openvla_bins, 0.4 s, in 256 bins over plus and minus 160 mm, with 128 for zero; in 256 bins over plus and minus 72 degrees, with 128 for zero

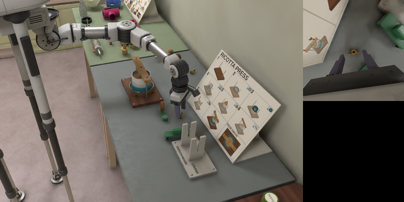R 134 44 1447, 8 80 60, -45 57 -69, 55. Base. Camera 989, 0 -78 -63

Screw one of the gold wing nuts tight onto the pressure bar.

130 141 137 130 123 132 127 128 128 128
